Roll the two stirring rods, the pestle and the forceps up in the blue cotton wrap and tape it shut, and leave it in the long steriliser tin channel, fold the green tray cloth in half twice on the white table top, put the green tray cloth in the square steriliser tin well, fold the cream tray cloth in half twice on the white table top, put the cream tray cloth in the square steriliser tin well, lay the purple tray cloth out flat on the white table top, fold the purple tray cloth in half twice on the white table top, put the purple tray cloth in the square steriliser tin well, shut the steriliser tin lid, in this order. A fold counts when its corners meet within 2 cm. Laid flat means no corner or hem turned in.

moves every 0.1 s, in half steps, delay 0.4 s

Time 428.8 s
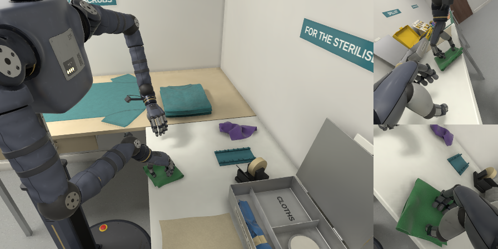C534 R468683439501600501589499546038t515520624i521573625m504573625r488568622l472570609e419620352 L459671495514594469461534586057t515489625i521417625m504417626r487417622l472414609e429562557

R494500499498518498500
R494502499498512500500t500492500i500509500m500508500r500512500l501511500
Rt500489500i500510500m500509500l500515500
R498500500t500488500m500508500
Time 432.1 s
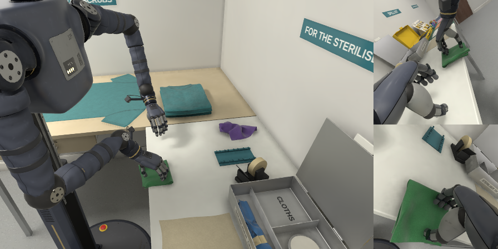C534 R462683436502600500600498502057t515511624i521582625m504583625r487583622l472585609e404623362 L459671495514594469461534586057t515489625i521417625m504417626r487417622l472414609e429562557

R482494500500494484500
R480500498502494484500
R478500498502494484500
R478500498502494484500
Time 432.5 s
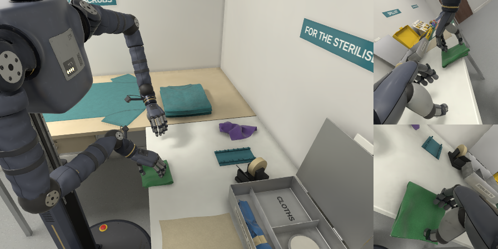C534 R460679436510600501599490507057t515511624i521582625m504583625r487583622l472585609e403623359 L459671495514594469461534586057t515489625i521417625m504417626r487417622l472414609e429562557

R478502498502494482500
R478504498502494482500
R480504498502494484500
R484506498502494484500
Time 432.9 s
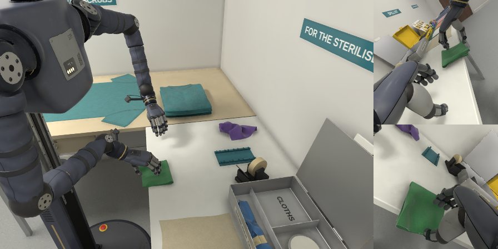C534 R456679436522597503597478511057t515511624i521582625m504583625r487583622l472585609e399623356 L459671495514594469461534586057t515489625i521417625m504417626r487417622l472414609e429562557

R486508497502494484500
R490512499504494483500
R494514501504496483500
R496514500505496485500
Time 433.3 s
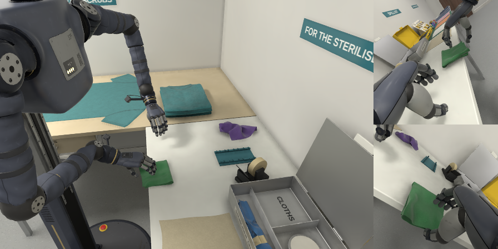C534 R452679436535594505592465515057t515511624i521582625m504583625r487583622l472585609e395622353 L459671495514594469461534586057t515489625i521417625m504417626r487417622l472414609e429562557

R494516501505496485500
R494516501502496484500
R496514500502496484500
R496514500505496485500
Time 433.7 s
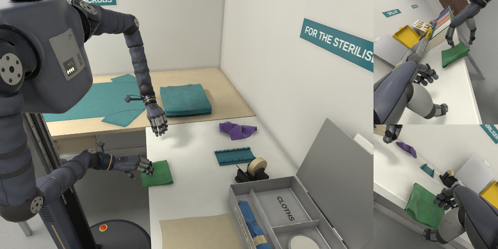C534 R451682436546588509586453518057t515511624i521582625m504583625r487583622l472585609e395622352 L459671495514594469461534586057t515489625i521417625m504417626r487417622l472414609e429562557

R496516500505494485500
R506514503503496488500
R519510504501498492500
R525506507502498496500
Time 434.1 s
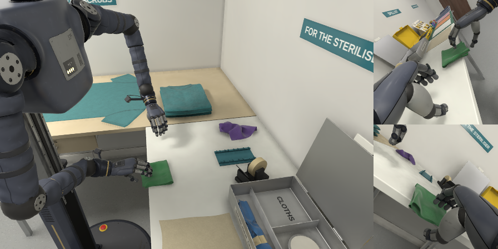C534 R450685436556582513580443519057t515511624i521582625m504583625r487583622l472585609e395622354 L459671495514594469461534586057t515489625i521417625m504417626r487417622l472414609e429562557

R527504507
R527502505
R522502504
R514500503
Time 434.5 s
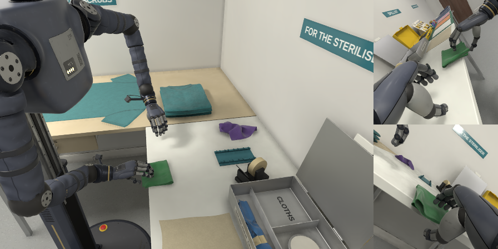C534 R452687437562577516574436520057t515511624i521582625m504583625r487583622l472585609e398623356 L459671495514594469461534586057t515489625i521417625m504417626r487417622l472414609e429562557

hold
hold
hold
R496496498t500509500i500491500m500492500r500492500l500491500
